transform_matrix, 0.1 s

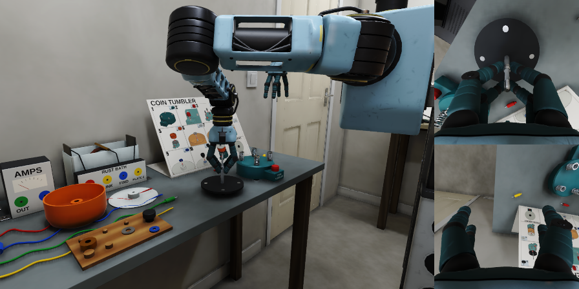R 459 -297 273, 0 0 -100, 0 100 0, 112, tips 19 -66 131, 19 66 131, -19 66 131, -19 -66 131. L 429 134 67, 0 0 -100, 81 58 0, 4, tips 18 11 131, 19 -10 131, -19 -4 130, -19 7 130. Base. Camera -21 740 321, 60 -77 -23, -79 -61 -1
right matrix: -1.000 0.000 -0.003 0.459 0.000 1.000 0.001 -0.297 0.003 0.001 -1.000 0.273; gripper: 0.112; thumb: 0.019 -0.066 0.131; index: 0.019 0.066 0.131; middle: -0.019 0.066 0.131; ring: -0.019 -0.066 0.131
left matrix: -0.583 0.813 0.002 0.429 0.813 0.583 0.001 0.134 -0.001 0.002 -1.000 0.067; gripper: 0.004; thumb: 0.018 0.011 0.131; index: 0.019 -0.010 0.131; middle: -0.019 -0.004 0.130; ring: -0.019 0.007 0.130
base: 0.000 0.000 0.000

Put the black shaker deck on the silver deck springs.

right matrix: -1.000 0.000 -0.002 0.459 0.000 1.000 0.000 -0.296 0.002 0.000 -1.000 0.273
left matrix: -0.582 0.813 0.002 0.428 0.813 0.582 0.001 0.127 -0.001 0.002 -1.000 0.118; gripper: 0.000; thumb: 0.018 0.004 0.128; index: 0.019 0.001 0.126; middle: -0.019 0.006 0.125; ring: -0.019 -0.003 0.125
